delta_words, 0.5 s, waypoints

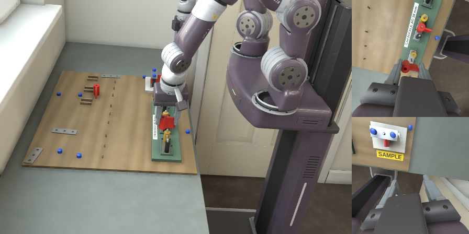R 86 614 1557, 0 100 -1, -38 1 93, 68. L 40 637 1035, -3 98 20, 99 0 14, 44. Base. Camera 759, 5 52 85, 99 -11 0

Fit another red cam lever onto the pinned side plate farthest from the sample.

R right 0 L right 18 down 12 near 3 cw 4 tipright 1 close 10 B500500500
